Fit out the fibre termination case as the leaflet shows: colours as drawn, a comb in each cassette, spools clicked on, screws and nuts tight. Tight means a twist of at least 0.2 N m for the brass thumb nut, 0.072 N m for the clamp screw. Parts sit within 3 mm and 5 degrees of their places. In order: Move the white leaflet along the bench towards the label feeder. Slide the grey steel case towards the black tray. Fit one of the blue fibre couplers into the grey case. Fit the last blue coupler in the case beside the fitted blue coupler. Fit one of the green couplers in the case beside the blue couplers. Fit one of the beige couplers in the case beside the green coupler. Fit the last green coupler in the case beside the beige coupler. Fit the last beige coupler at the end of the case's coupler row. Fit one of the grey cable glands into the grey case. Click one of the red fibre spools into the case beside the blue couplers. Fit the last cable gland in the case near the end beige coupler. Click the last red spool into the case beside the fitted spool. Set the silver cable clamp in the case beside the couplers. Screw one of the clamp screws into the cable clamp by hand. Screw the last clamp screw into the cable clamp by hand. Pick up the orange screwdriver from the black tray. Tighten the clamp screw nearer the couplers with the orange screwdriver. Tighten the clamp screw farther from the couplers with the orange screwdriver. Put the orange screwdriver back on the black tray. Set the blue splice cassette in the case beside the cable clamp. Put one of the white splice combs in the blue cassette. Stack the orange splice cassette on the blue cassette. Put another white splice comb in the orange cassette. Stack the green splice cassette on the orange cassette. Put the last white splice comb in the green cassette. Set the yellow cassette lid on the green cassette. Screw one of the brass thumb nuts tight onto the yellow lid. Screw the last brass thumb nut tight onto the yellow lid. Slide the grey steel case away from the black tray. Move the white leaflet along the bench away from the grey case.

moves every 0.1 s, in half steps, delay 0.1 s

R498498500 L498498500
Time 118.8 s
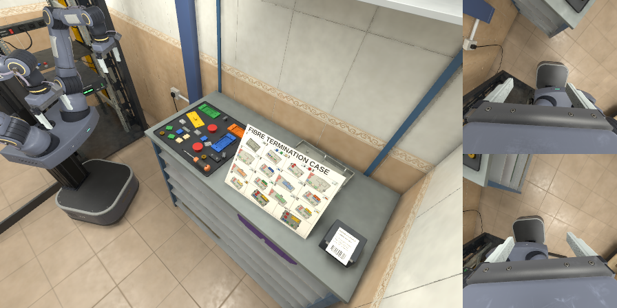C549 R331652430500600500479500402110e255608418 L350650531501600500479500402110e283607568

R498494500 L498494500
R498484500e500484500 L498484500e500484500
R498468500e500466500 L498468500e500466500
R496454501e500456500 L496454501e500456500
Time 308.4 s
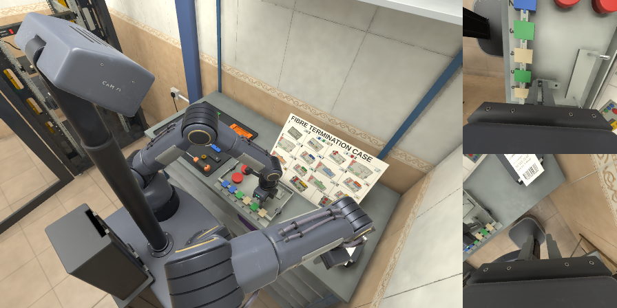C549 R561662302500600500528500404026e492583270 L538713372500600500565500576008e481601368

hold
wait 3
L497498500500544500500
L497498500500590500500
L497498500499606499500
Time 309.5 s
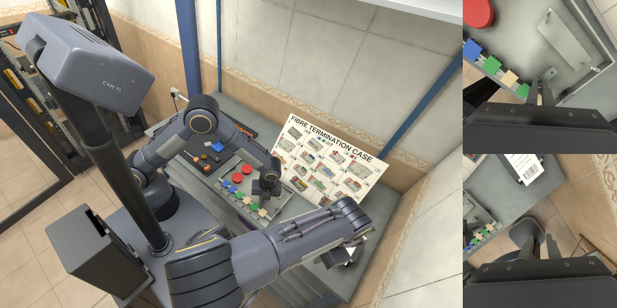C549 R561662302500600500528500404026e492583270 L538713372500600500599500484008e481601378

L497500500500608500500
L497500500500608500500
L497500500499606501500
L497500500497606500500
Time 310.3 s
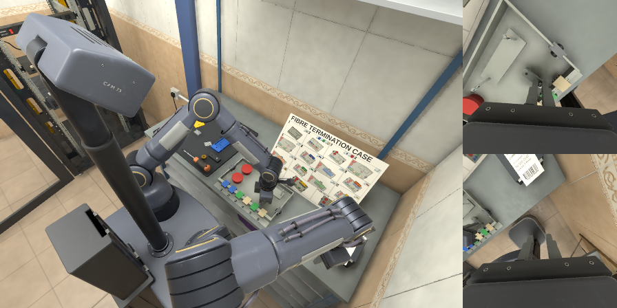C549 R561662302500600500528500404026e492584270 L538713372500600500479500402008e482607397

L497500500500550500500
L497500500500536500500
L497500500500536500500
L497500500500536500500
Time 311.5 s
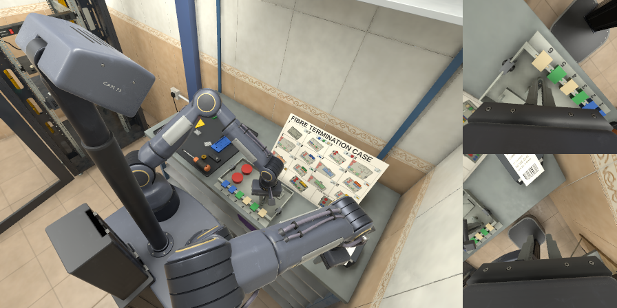C549 R561662302500600500528500404026e492583270 L538713372500600500401500510008e482615409

L497500500500536500500e501514516
L497500500499534499500
L497500500499540499500
L497500500500564500500
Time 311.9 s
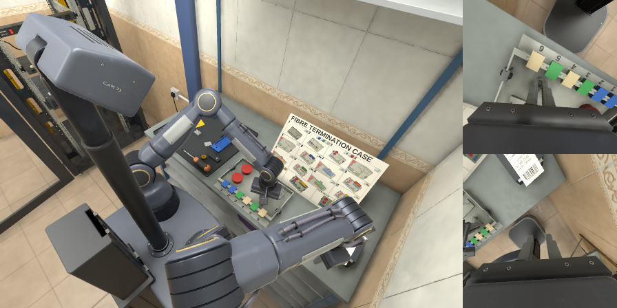C549 R561662302500600500528500404026e492583270 L538713372500600500406500534008e483617412

L497500500500592500500
L497500500500606500500
L497500500500598500510
L497500500499564501508
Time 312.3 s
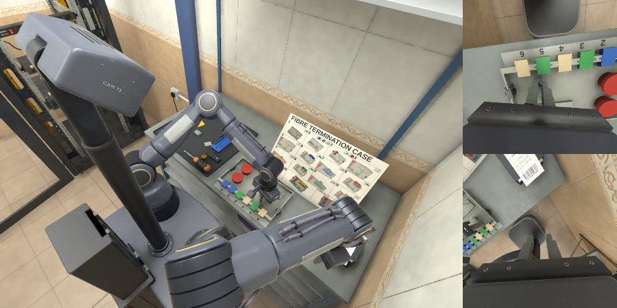C549 R561662302500600500528500404026e492583270 L538713372500600500450500587008e483621415

L497500500497518500500
L497500500499460499500
L497498500501414499500e499482487
L497496500501396501500
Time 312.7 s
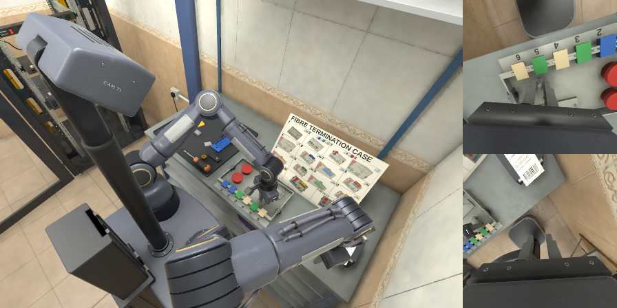C549 R561662302500600500528500404026e492583270 L538714372500600500448501585016e483622417

L497498500500392500500
L499498499501392499500
L497498500500394500500
L497498500500394500500
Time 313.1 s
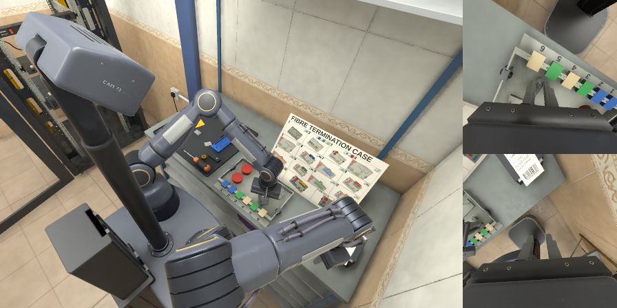C549 R561662302500600500528500404026e492583270 L538713372500600500402500521016e483617412

L499498501500394500500
L497498500500394500500
L497498500501392501500
L497498500501394501500e500484472
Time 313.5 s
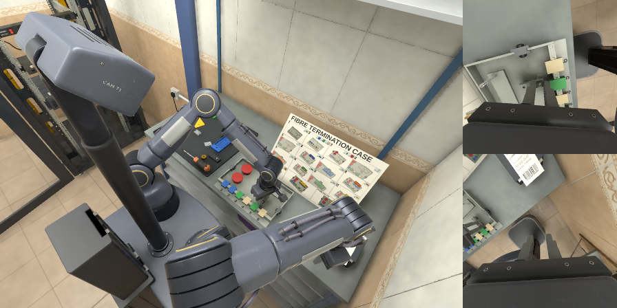C549 R561662302500600500528500404026e492583270 L538713372500600500417500444016e482611405

L497498500501392499500
L499498501501394499500
L497498500500392500500
L497498500500390500500
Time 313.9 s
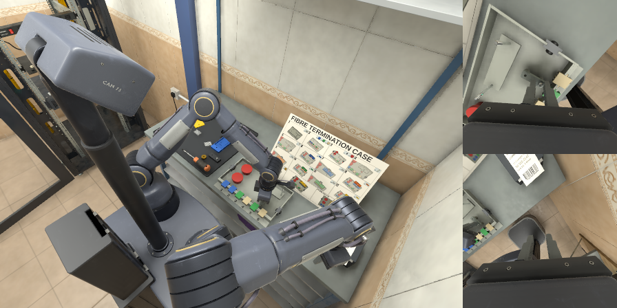C549 R561662302500600500528500404026e492583270 L538713372500600500483500401016e482607398

L497498500500392500500
L497498500500394500500
L497498500500392500500
L497498500501392499500
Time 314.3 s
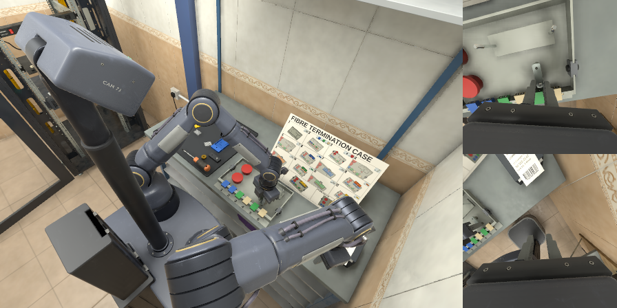C549 R561662302500600500528500404026e492583270 L538713372500600500560500420016e482604390

L497498500501392499500
L497498500500394500500
L497500500500392500500e500498463
L497500500500394500500
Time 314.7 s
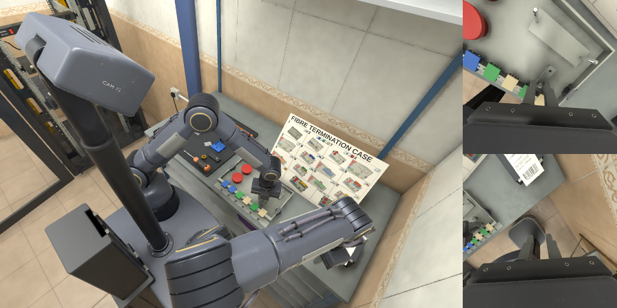C549 R561662302500600500528500404026e492583270 L538713372500600500599500489016e481602380

L497498500500394500500
L497498500500392500500
L497498500501400501500
L497498500501440501500
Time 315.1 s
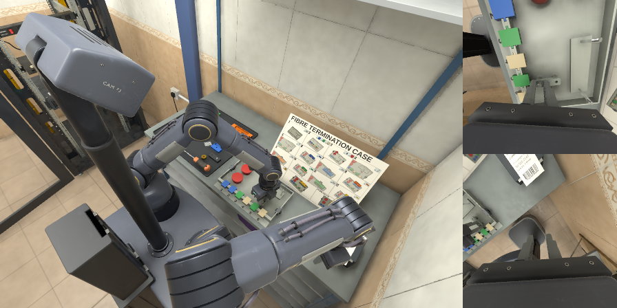C549 R561662302500600500528500404026e492583270 L538713372500600499577500563016e481601372

L497498500501478499484
L497500500
L497500500500502500500
L497500500500504500500
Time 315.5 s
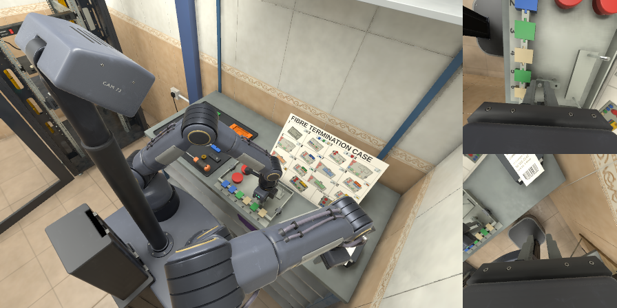C549 R561662302500600500528500404026e492583270 L538713372500600500564500576012e481601368

hold
hold
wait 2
L497500500500544500500
L497500500500590500500
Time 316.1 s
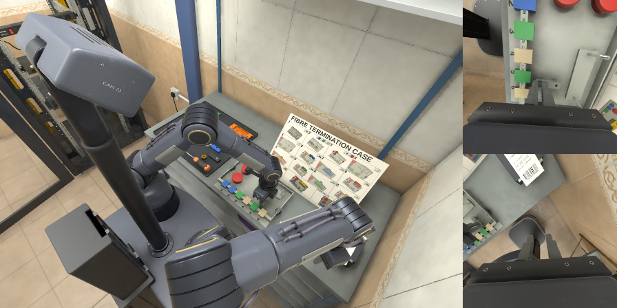C549 R561662302500600500528500404026e492583270 L538713372500600500566500576007e481601368

L497500500499606501500
L497500500499608501500
L497500500497608500500
L497500500497608500500
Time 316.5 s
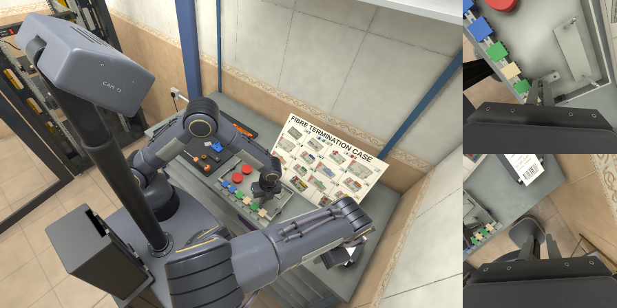C549 R561662302500600500528500404026e492583270 L538713372500600500599500513007e481601376

L497500500500608500500e502508551
L497500500500604500500
L497500500499608501500
L497500500499606501500
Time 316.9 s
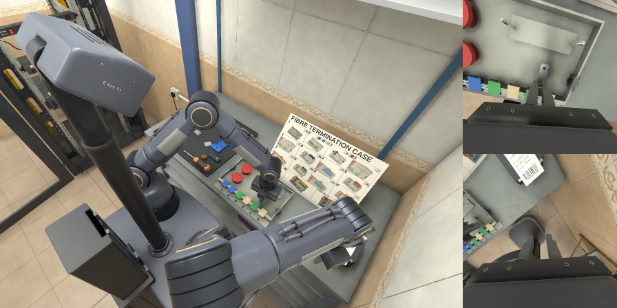C549 R561662302500600500528500404026e492583270 L538713372500600500578500437007e481603386

L497500500500604500500
L497500500499606499500
L497500500497610500500
L497500500500608500500
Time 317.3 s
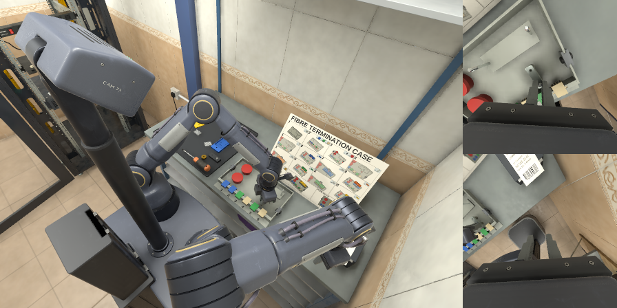C549 R561662302500600500528500404026e492583270 L538713372500600500509500400007e482606395

L497500500500606500500
L497500500500608500500
L497500500500606500500
L496500501500606500500
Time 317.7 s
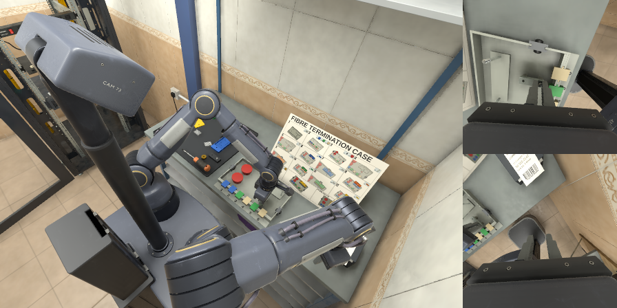C549 R561662302500600500528500404026e492583270 L538713372500600500434500425007e482610402

L496500501500608500500
L496500501499606501500e502528534
L496500501499608501500
L496500501500608500500
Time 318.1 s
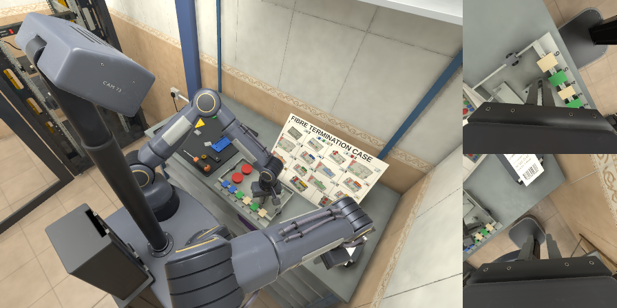C549 R561662302500600500528500404026e492583270 L538713372500600500400500495007e482615409

L496500501500608500500
L496500501500606500500
L496500501500608500500e502530525
L497500503500600500510
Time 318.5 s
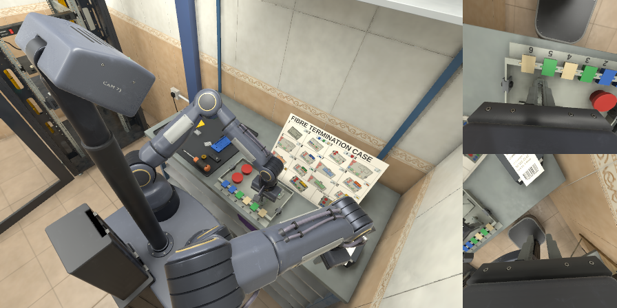C549 R561662302500600500528500404026e492583270 L538713372500600500427500569007e483620414

L499500501500562500509
L499500501500516500500
L497500500500460500500
L497500500500414500500
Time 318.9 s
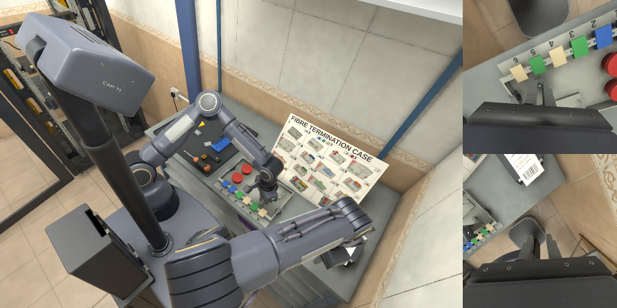C549 R561662302500600500528500404026e492583270 L538713372500600500466500594016e483623418

L497498497500394500500
L497498500500392500500
L499498499500394500500e499478479
L499498499501392499500
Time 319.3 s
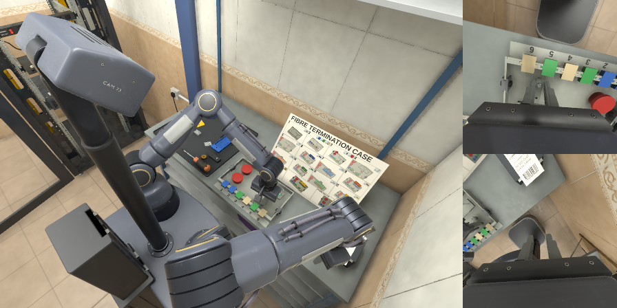C549 R561662302500600500528500404026e492583270 L538714372500600500413500550016e483618413

L497498500501392499500
L497498500500390500500
L497498500500390500500
L497498500500390500500e499482473
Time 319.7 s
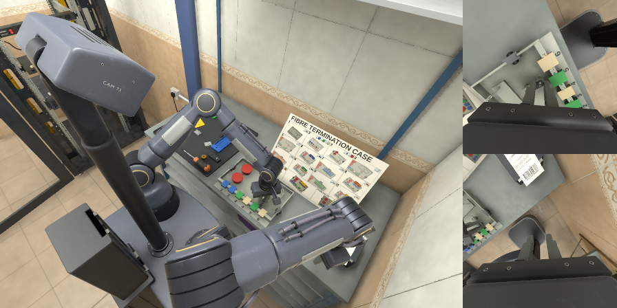C549 R561662302500600500528500404026e492583270 L538714372500600500404500472016e482613407

L497498500500392500500
L497500500500396500500
L499498499500392500500
L497498500501390501500
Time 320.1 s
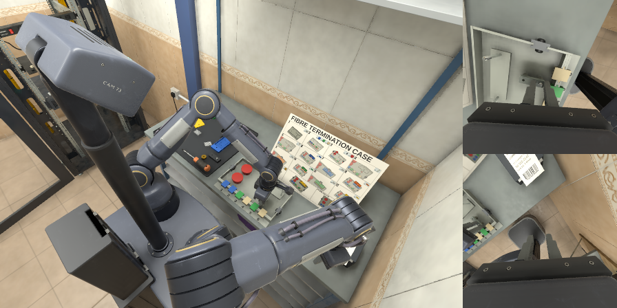C549 R561662302500600500528500404026e492583270 L538714372500600500446500416016e482609401

L499498501503392500500
L497498500501394499500
L497498500500394500500
L497500500500394500500
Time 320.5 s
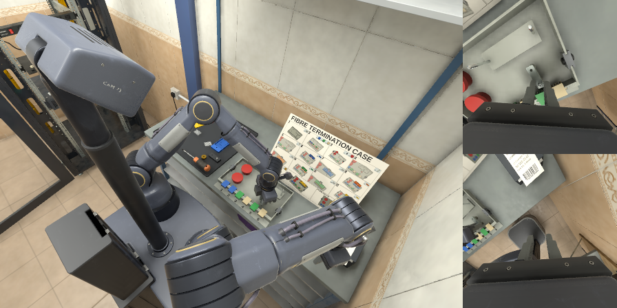C549 R561662302500600500528500404026e492583270 L538714372500600500533500406016e482605392

L497500500501394499500
L497498500500392500500e499490465
L497498500500394500500
L497498500500392500500
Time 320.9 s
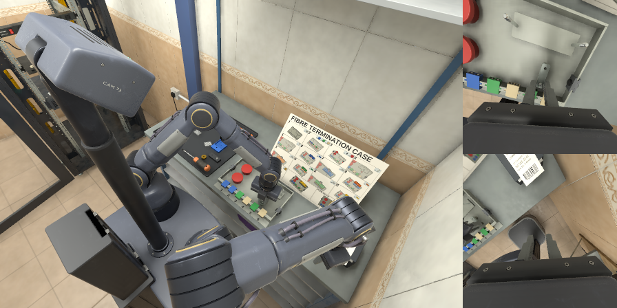C549 R561662302500600500528500404026e492583270 L538714372500600500591500458016e482602383

L497498500501394499500
L497498500501392499500
L497500500500394500500
L497500500500400500500
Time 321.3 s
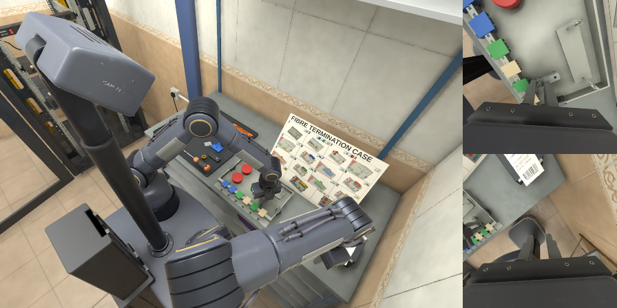C549 R561662302500600500528500404026e492583270 L538714372500600500596500528016e481601374

L497498500500436500500
L497498500500478500484
hold
L497500500500504500500
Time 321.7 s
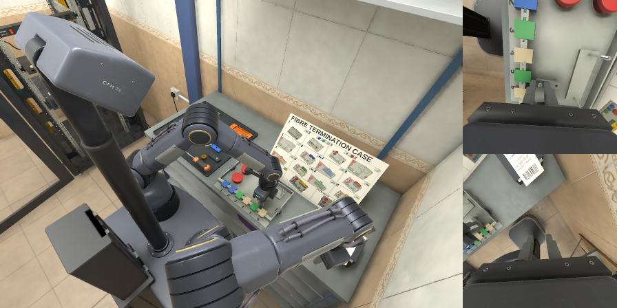C549 R561662302500600500528500404026e492583270 L538714372500600500564500576016e481602368

hold
L497498500
hold
hold
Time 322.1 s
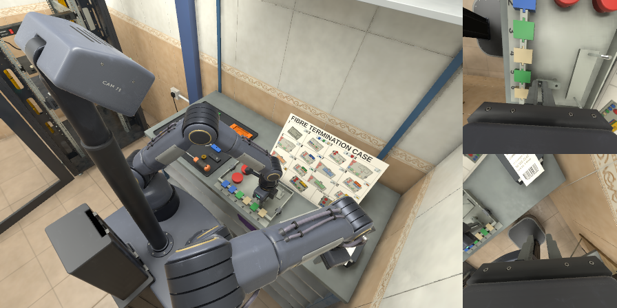C549 R561662302500600500528500404026e492583270 L538714372500600500566500575008e481602368

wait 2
L497498500500544500500
L497498500500588500500e499500542
L497498500500606500500
L497498500500606500500
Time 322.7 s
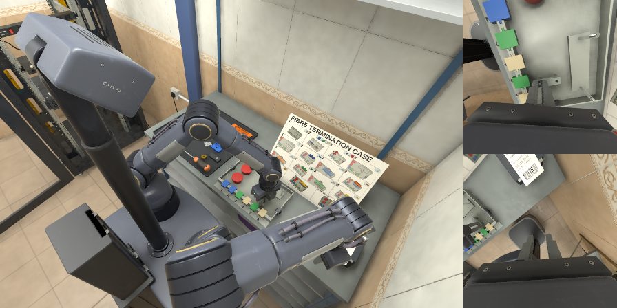C549 R561662302500600500528500404026e492583270 L538714372500600500591500542008e481601372

L497498500497608500500
L497498500497606500500
L497498500500606500500
L497498500500608500500
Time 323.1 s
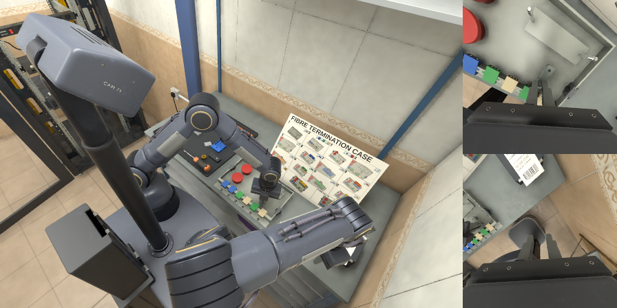C549 R561662302500600500528500404026e492583270 L538714372500600500596500473008e481602382

L497498500500608500500
L497498500500606500500
L497498500499606501500
L497498500499608501500
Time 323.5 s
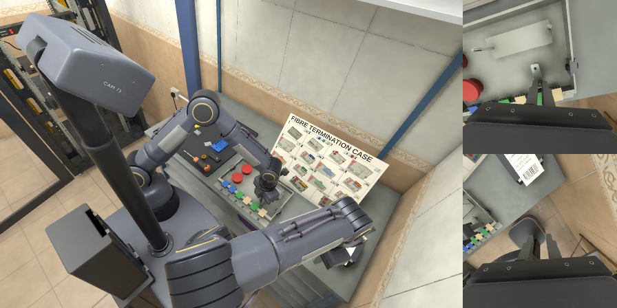C549 R561662302500600500528500404026e492583270 L538714372500600500537500407008e482604390

L497498500499606499500e504520544
L497498500499606499500
L497498500499606501500
L497498500499604501500
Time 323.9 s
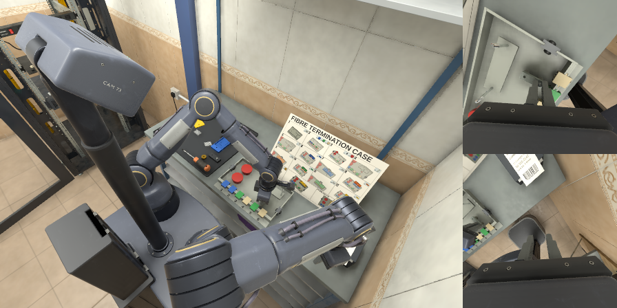C549 R561662302500600500528500404026e492583270 L538714372500600500459500409008e482608400

L497498500500606500500
L497498500499608499500
L497500500499606499500
L497500500500606500500
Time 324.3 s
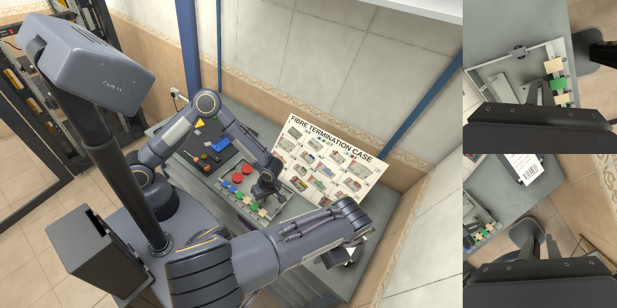C549 R561662302500600500528500404026e492583270 L538714372500600500406500466008e482613406

L497500500500606500500
L497500500499608501500e502530531
L497500500499606501500
L497500500499608499500
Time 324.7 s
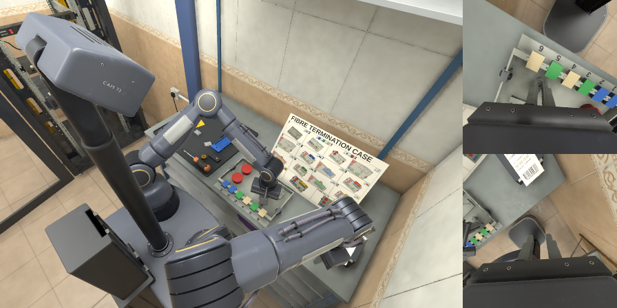C549 R561662302500600500528500404026e492583270 L538714372500600500410500544008e483618412

L497500500499608499500
L497500500500600500500
L497500500500564500500
hold
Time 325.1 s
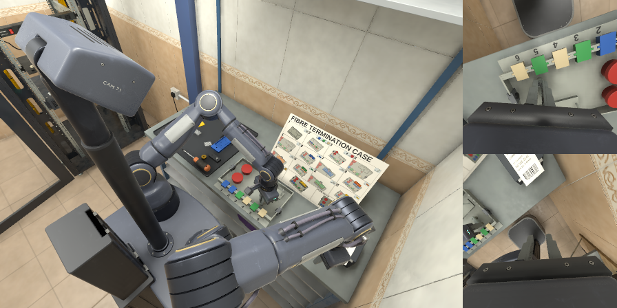C549 R561662302500600500528500404026e492583270 L538714372500600500463500593008e483623417

L497500500500504500500
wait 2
L497500500500500500510
L497500500500500500509
hold
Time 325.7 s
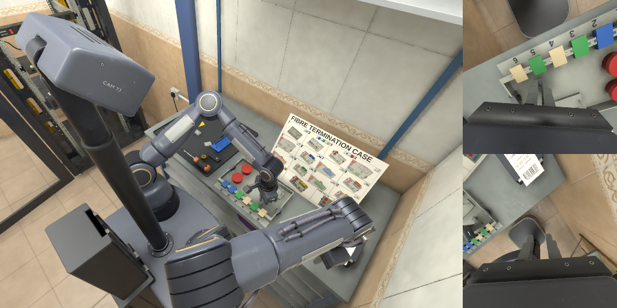C549 R561662302500600500528500404026e492583270 L538714372500600500468500595008e483623417

L497498500
hold
hold
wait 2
L497476500
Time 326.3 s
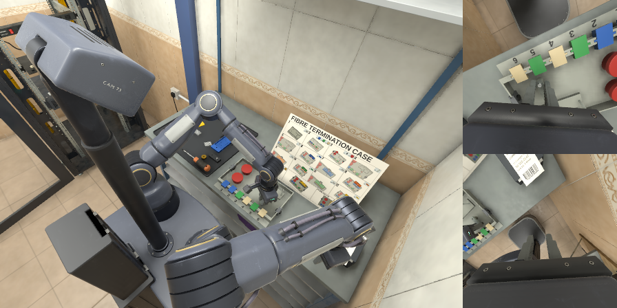C549 R561662302500600500528500404026e492583270 L538714372500600500468500595017e483623417

L497454500e489486506
L497440500
L497442500500494500504
L497462500500460500500
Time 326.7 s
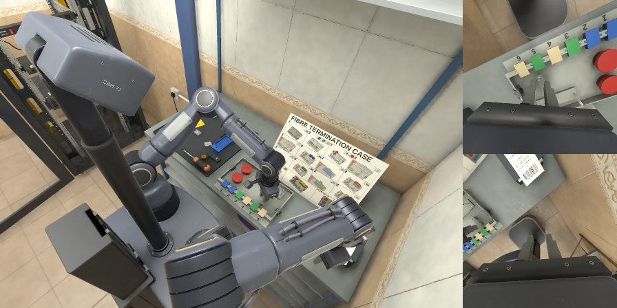C549 R561662302500600500528500404026e492583270 L538705372500600500467500594017e481620418

L499486499500424500500
L497498500500406500500
L497500500500404500500
L497500500500404500500
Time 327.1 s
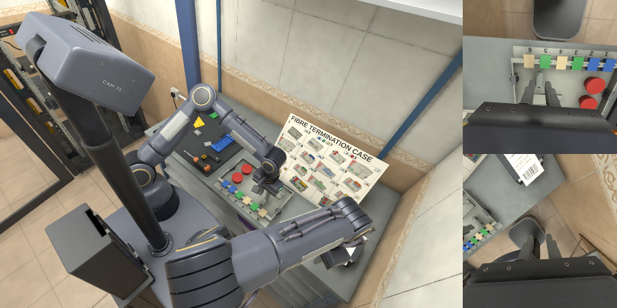C549 R561662302500600500528500404026e492583270 L538701372500600500422500563021e479615415

L497500500500404500500
L497498500500404500500e497482480
L497498500500406500500
L497498500501402501500
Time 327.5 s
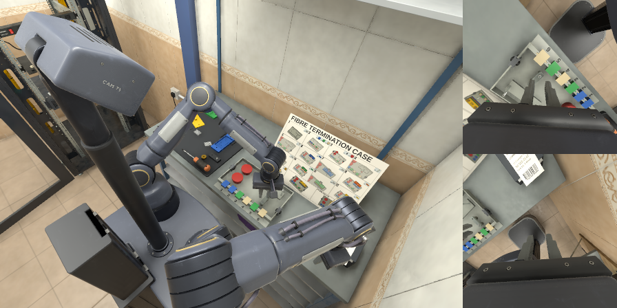C549 R561662302500600500528500404026e492583270 L538702372500600500400500505021e478610410

L497498500503404500500
L497498500501404499500
L497498500500404500500
L497498500500402500500
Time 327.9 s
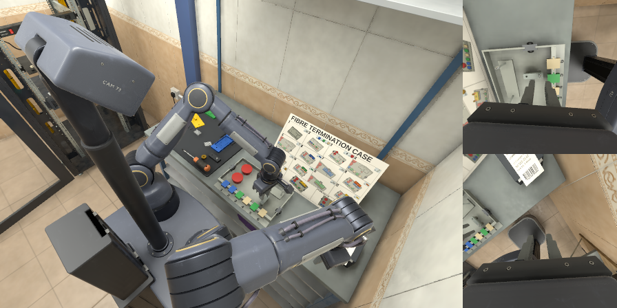C549 R561662302500600500528500404026e492583270 L538702372500600500428500430021e478605404

L494498503500410500500
L480498520500434500500e484484498
L464498541500462500500e471484519
L451498559500468500500e457478528
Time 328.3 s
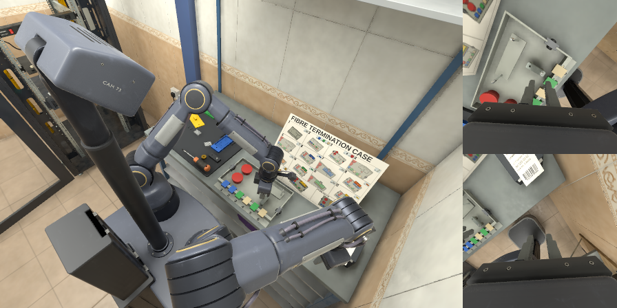C549 R561662302500600500528500404026e492583270 L536701375500600500477500403021e476602400

L444500566500466500500e452474528
L440500570500464500500e449474528
L440498570500464500500e447476526
L438498571500464500500
